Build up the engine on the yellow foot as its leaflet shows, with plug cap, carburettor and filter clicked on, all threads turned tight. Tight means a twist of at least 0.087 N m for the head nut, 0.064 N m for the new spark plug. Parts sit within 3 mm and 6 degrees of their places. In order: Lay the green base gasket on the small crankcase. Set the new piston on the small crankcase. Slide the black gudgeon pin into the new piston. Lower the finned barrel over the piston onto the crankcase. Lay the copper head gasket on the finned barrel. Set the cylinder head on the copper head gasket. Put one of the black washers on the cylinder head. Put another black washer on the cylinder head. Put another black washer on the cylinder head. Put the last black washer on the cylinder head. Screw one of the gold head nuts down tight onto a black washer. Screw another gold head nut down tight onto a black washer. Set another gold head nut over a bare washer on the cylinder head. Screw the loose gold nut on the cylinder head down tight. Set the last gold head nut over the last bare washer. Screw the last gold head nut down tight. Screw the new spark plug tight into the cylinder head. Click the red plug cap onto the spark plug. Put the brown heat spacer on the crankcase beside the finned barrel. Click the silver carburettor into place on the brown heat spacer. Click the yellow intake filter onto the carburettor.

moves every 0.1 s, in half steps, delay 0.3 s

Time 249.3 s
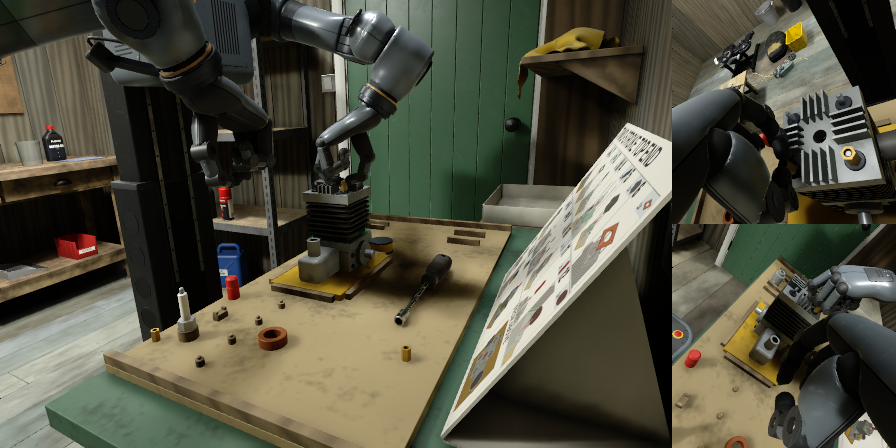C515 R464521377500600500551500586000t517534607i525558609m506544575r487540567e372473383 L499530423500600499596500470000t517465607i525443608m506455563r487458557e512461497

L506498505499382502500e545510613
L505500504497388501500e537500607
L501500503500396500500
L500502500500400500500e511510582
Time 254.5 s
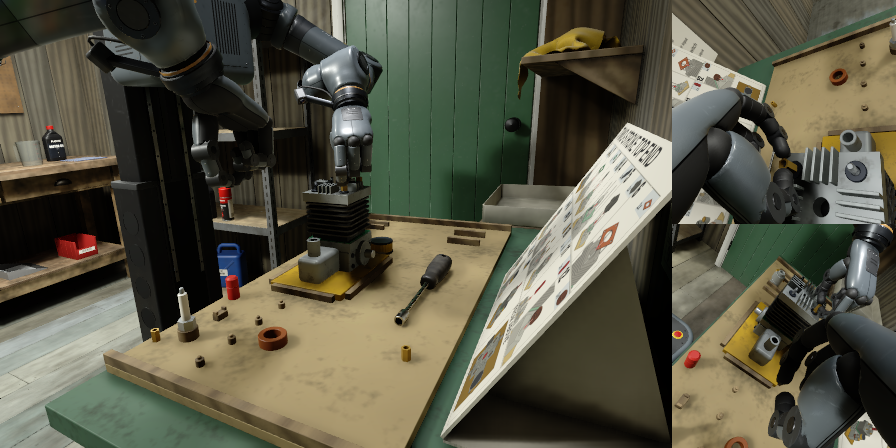C515 R464520377500600500551500586000t517534607i525558609m506544575r487540567e372473383 L500530424499600501484499599002t517466607i525440608m506455565r487459557e517476536

L497500501500380496500t500501500i500504500
L497500503502382496500t501499499i500501499m500500501e420538406
L497502501501448498500t502495497i500503497m500500497r500500498
L501502498501544498500t502492496i500505496r500500497
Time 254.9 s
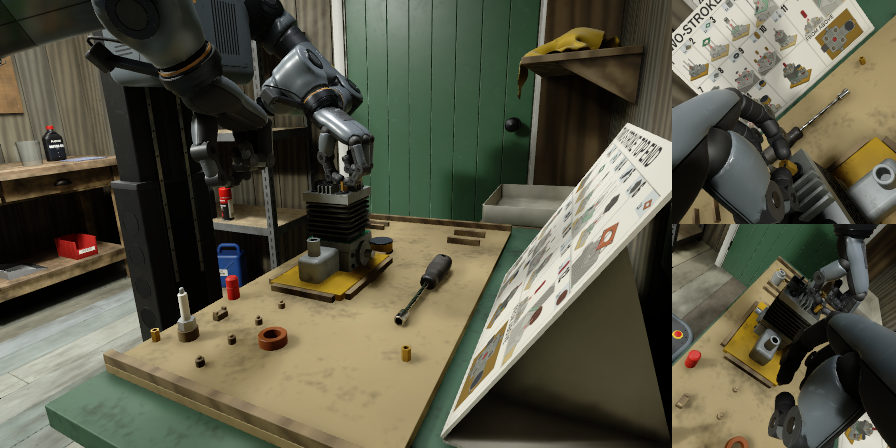C515 R464520377500600500551500586000t517534607i525558609m506544575r487540567e372473383 L500530424499600499409500542000t516465608i525443609m506456575r487460566e498494523

L504502502501602498500m500500497r500500497e571464575
L507500503501618498500m500500497r500500497
L508500502500620500500m500500497r500500497
L507500499500620500500i500506498m500500497r500500497
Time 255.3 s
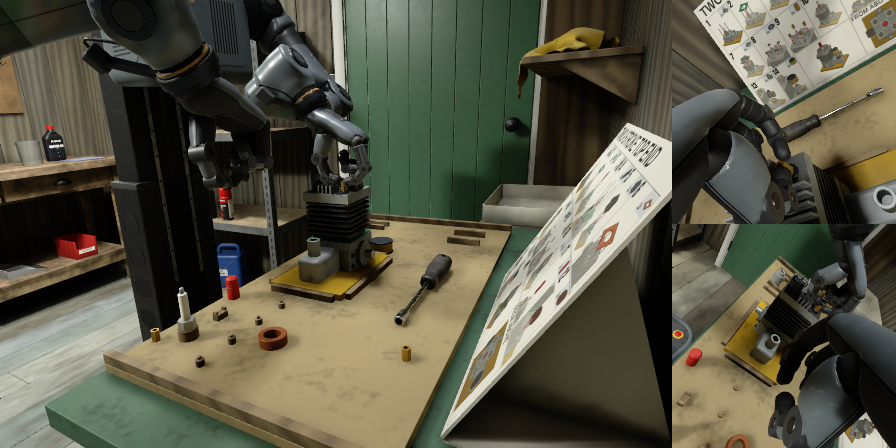C515 R464521376500600500551500586000t517534607i525558609m506544575r487540567e372473383 L499530423500600499415500552000t517464607i525443608m506456572r487460564e501493525

L506500496500614500500m500500497r500500497e566414528
L506500496499608502500
L506500496499600502500m500500497r500499498
L507500494500594500500
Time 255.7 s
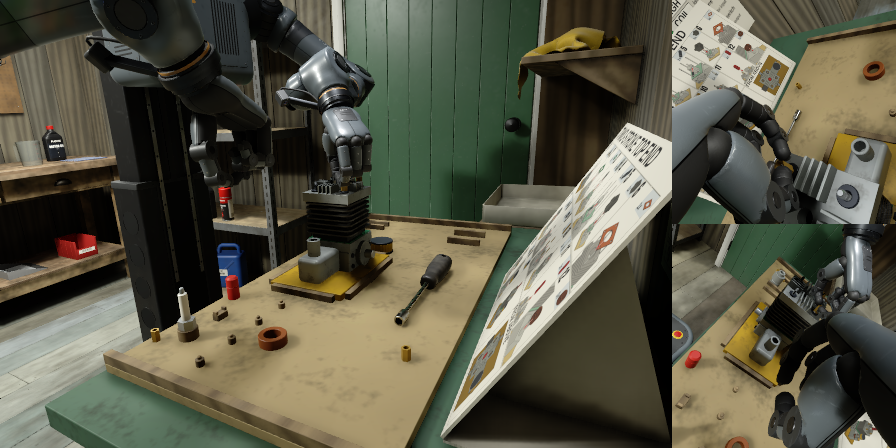C515 R464520377500600500551500586000t517534607i525558609m506544575r487540567e372473383 L499530424501600500486500599000t517464607i525443608m506456568r487459560e515478536

L505500494500590500500e519446445
L505500494500592500500i500505497m500499498r500499499e501478436
L502500492500596500500
L500500491501602503500
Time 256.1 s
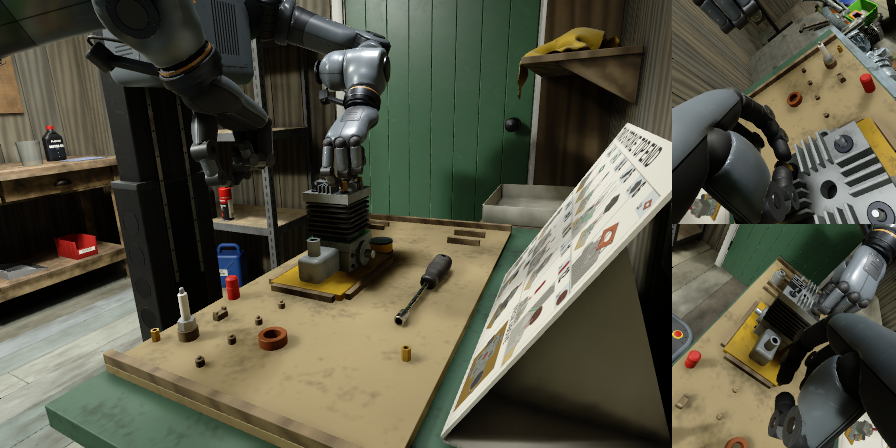C515 R464520377500600500551500586000t517534607i525558609m506544575r487540567e372473383 L499530424501600500547499588000t518464607i525443609m506456565r487459558e522464532

L497500492501612503500
L495500491500618500500t500496499i500504498
L492500494500620500500t500499500i500501500
L493498497502584501500t500501500i500499500e457482416
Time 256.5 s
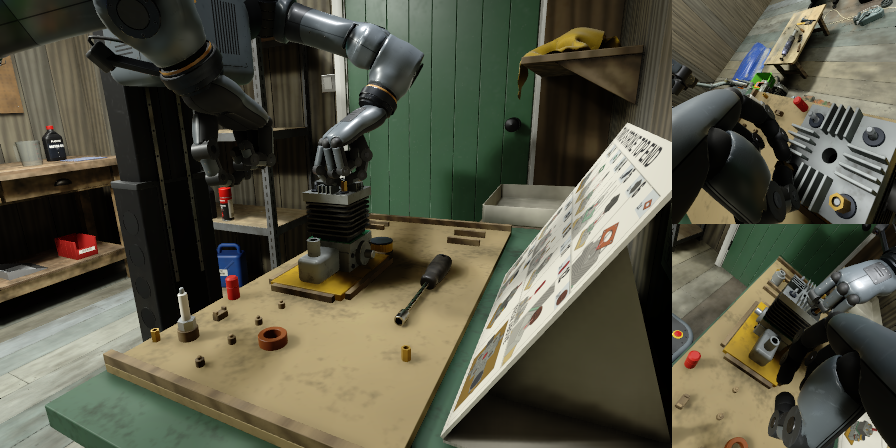C515 R464520377500600499551501586000t517534607i525558609m506544575r487540567e372473383 L500530424500600500594500535000t518464607i525443609m506455563r487458557e521462517

L496498498503494499500t500502500e503492497
L500498500501418498500i500498500e541508574
L506500505500384500500i500499500
L506498507499382502500
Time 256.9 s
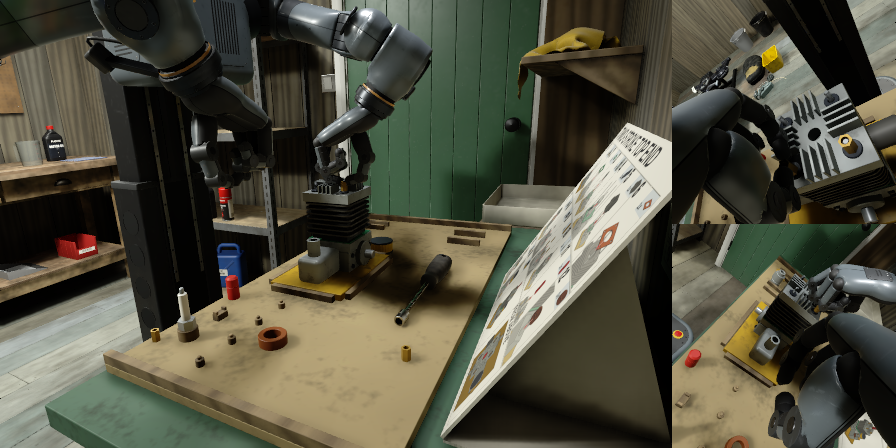C515 R464521376500600500551500586000t517534607i525558609m506544575r487540567e372473383 L498530422501600500597499477001t518466607i525442609m506455563r487458557e513460498

L503498503499390502500e532496598
L502500501500398500500
L500502500500404500500e507514576
L499500502497408501500e492542567
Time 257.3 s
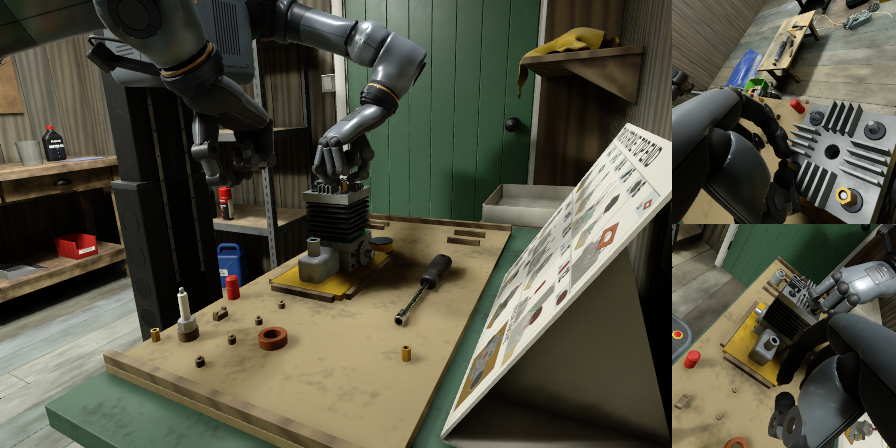C515 R464520377500600500551500586000t517534607i525558609m506544575r487540567e372473383 L500530423501600501588499548002t518466607i525441609m506455563r487458557e520462515

L499500502497408501500m500501502r500501502
L500500504497406501500
L499500502498402499500m500500502
L497500501499392497500
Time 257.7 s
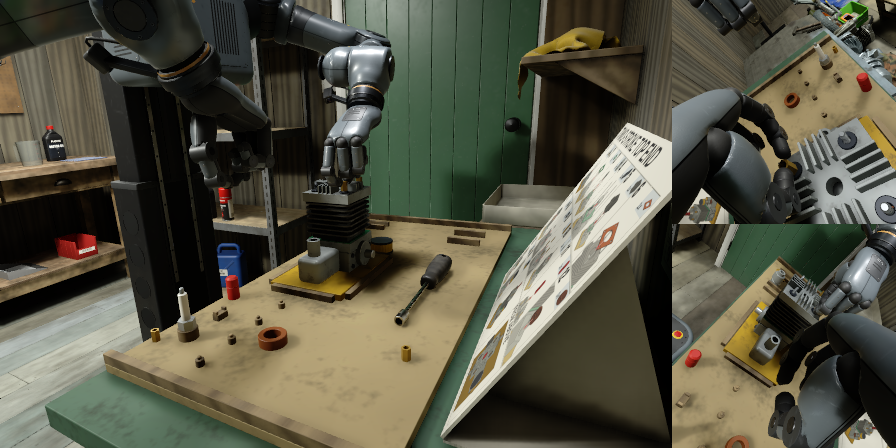C515 R464521376500600500551500586000t517534607i525558609m506544575r487540567e372473383 L500530423500600501535499594002t518466607i525441609m506455563r487458557e522464531

L499500502499384497500t499499501i500499500m500500509r500501508
L501500503499380497500t499496501i500499500m500501509
L501500503499380497500m500500507
L497500503502378496500t500501500e424552412
